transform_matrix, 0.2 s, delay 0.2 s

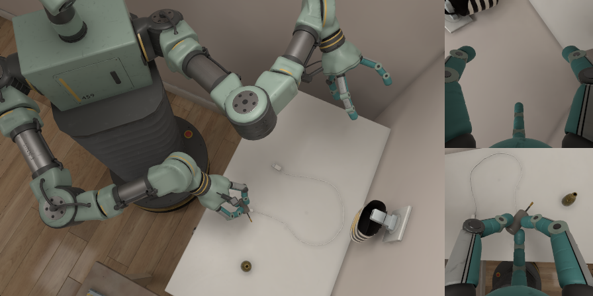R 511 264 161, 40 54 -74, 29 -84 -46, 16, tips 0 -18 146, 10 6 144, -15 10 146. L 374 621 329, 71 33 -63, -56 -27 -78, 134, tips 0 75 147, 65 -38 146, -65 -37 147. Camera 647 180 1111, -31 9 -95, 32 95 -1
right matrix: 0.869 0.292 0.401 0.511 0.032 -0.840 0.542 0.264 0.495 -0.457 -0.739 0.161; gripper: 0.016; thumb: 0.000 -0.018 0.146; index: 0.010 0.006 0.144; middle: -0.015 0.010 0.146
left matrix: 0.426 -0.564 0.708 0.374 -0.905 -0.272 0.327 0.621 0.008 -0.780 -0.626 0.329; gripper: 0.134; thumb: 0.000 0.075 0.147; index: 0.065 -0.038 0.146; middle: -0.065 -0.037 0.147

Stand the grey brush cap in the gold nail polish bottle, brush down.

right matrix: 0.924 -0.039 0.380 0.544 -0.264 -0.785 0.561 0.255 0.276 -0.619 -0.735 0.175; gripper: 0.001; thumb: 0.000 -0.015 0.145; index: 0.009 0.006 0.144; middle: -0.011 0.005 0.144
left matrix: 0.426 -0.564 0.708 0.374 -0.905 -0.272 0.327 0.621 0.008 -0.780 -0.626 0.330; middle: -0.064 -0.037 0.146
